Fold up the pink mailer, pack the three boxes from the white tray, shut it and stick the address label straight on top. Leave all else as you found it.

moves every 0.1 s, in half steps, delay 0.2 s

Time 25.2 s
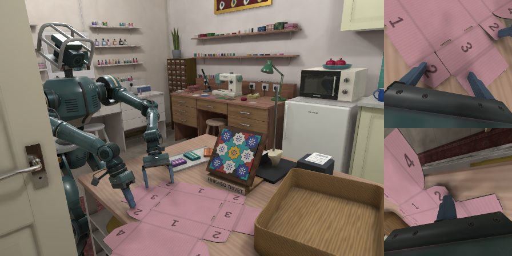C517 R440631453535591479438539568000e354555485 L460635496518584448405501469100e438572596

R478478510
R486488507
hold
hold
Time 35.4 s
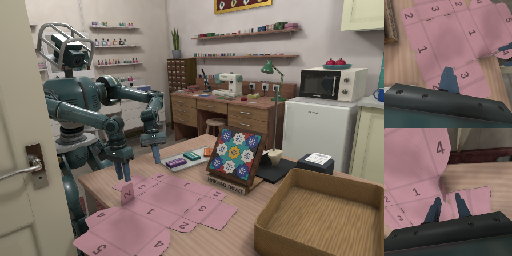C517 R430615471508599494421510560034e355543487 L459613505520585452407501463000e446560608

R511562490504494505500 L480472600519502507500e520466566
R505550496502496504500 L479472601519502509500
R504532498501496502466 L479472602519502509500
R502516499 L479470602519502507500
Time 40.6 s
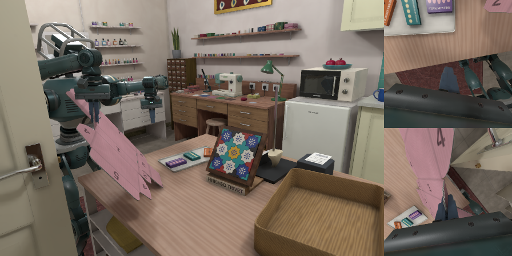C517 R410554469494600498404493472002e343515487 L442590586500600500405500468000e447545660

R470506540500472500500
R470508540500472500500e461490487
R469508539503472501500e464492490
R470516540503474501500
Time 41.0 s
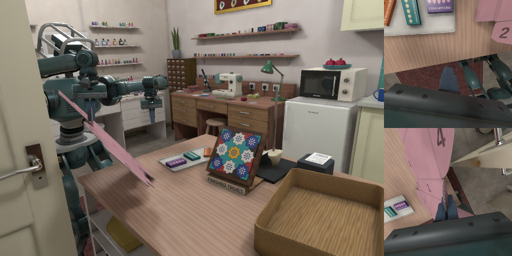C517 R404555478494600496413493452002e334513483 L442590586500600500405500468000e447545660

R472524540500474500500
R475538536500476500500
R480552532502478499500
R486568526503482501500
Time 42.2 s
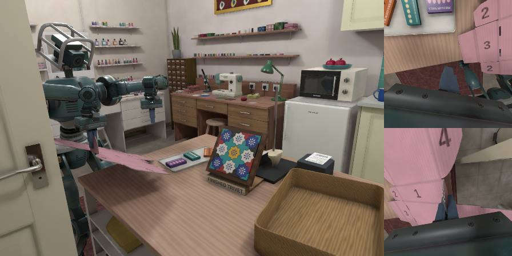C517 R395589493496600496435494424002e326523475 L442590586500600500405500468000e447545660

hold
R500502500
R499518498502500499500
R498540496
R497564495
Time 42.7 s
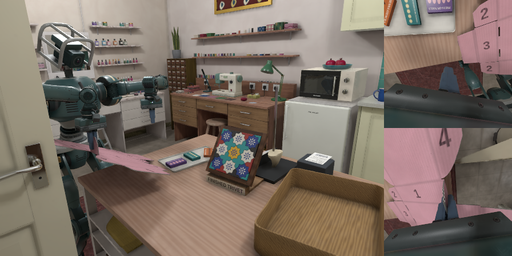C517 R395590493496600496435494424002e326525474 L442590586500600500405500468000e447545660

R497582493501498497500
R497590493503498496500e502538490
R497590493e506536493
R497588495504500498500e508540494
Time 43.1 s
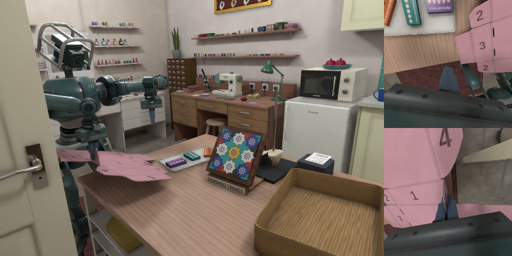C517 R395605491497600497435496424002e326532472 L442590586500600500405500468000e447545660

R498586496503500496500
R500570496503500496500
R500550496
R499532498
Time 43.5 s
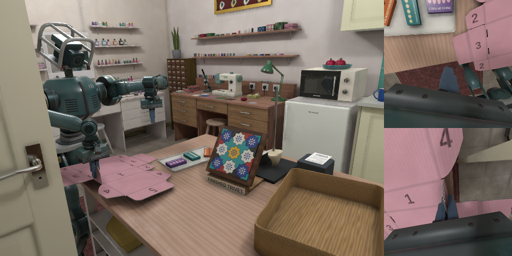C517 R394623490499600499435499424002e328539471 L442590586500600500405500468000e447544660

R498520501500500500528
R501510502
hold
hold
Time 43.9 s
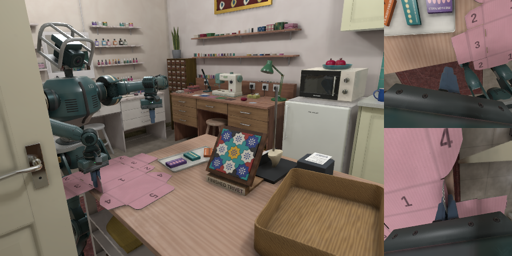C517 R394631490500600500435500424010e329544471 L442590586500600500405500468000e447545660

hold
hold
hold
hold
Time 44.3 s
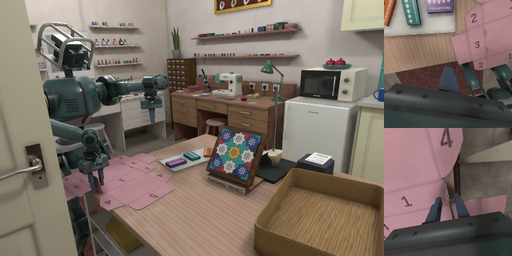C517 R394632490500600500435500424030e329544471 L442590586500600500405500468000e447545660

R496500495500500500514
R492494493
R491464495
R490434502
R490420507
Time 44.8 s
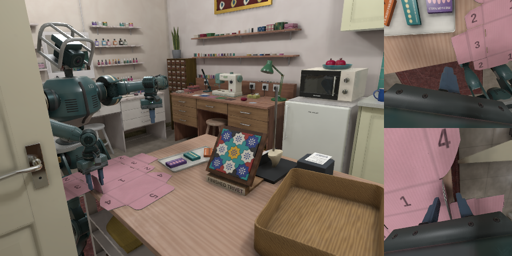C517 R393628489500600500435500424044e327542471 L442590586500600500405500468000e447545660

R493426508e480462500
R495456504e490472502
R498486501
hold
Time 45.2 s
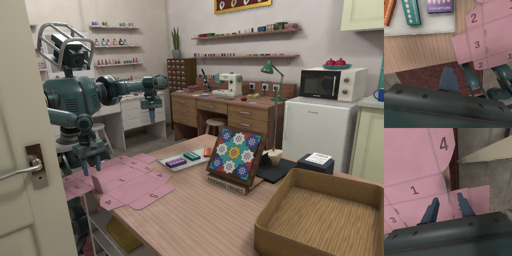C517 R392614490500600500435500424044e323536471 L442590586500600500405500468000e447545660

hold
B496499499
B484496497
B469493495
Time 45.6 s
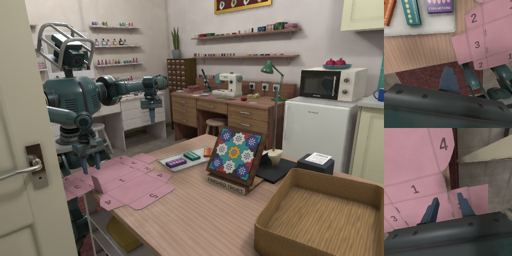C517 R391613490500600500435500424044e323535471 L442590586500600500405500468000e447545660

B457490493
B451489492
B453489493
B461491494
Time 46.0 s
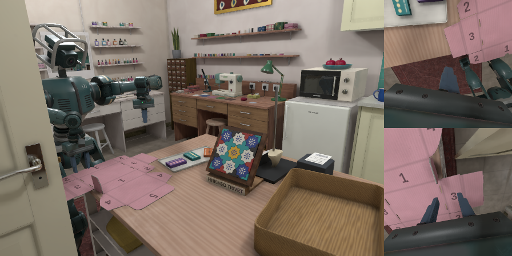C517 R373613497500600500434500425044e304535479 L426590591500600500405500470000e432545665

B475494496
hold
hold
hold
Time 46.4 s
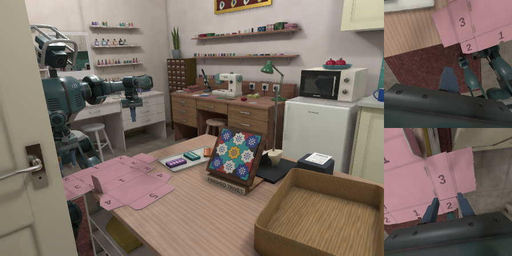C517 R360613501500600500433500426044e291535484 L414589596501600500404501472000e422545669

hold
hold
hold
R505502502500500500540 L496504495500502500500
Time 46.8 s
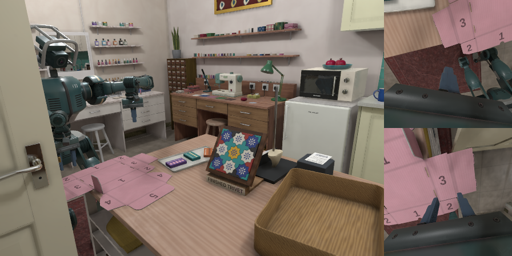C517 R361613501500600500433500426044e292535484 L415590595500600500404500471000e423545669

R526506514500500500540 L474526477500518500500
R550512527500498500540 L453552456500532500500
R560516534498498501534 L444564447500538500500
R560516534498498501500 L441564446500540500500
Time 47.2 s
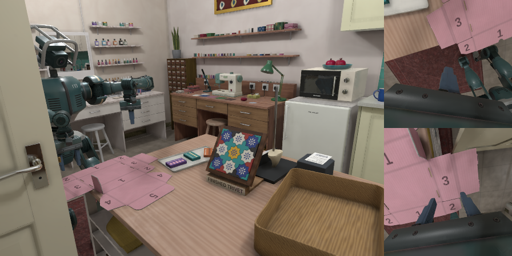C517 R365614503500600500433500426063e295535484 L411594592500600500402500480000e423545666

R562514533 L441562446500542500500
R560516534500498500500 L441562446498540501500e504524428
R557526533 L443562445498540501500e498522421
R549536530500498500500 L442562448500540500500e495532423
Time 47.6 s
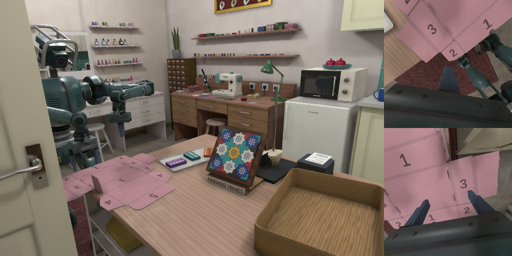C517 R380618512499600499434498425092e313538491 L397610578500600500401500515000e426552646

R531552523500498500500 L443562449500538500500e489538424
R518556516499498498500 L440562457498538501500e483536431
R504552509 L434562482498540501500e485532450
R499536503 L434560509498538501500e487530468
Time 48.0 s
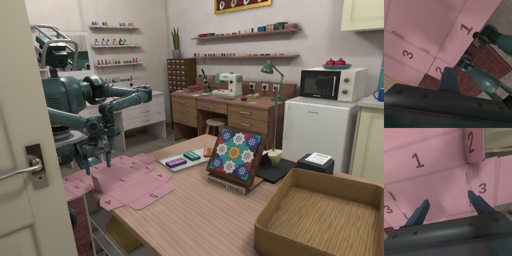C517 R388627517498600499435498424092e321544496 L386622568500600501409500540000e425558633

R496530500498498501500 L447544523498528501500e491526486
R498528501 L466526522500520500500e497518499
R496532502500500500500 L486522513500510500500
R494536501 L499522503
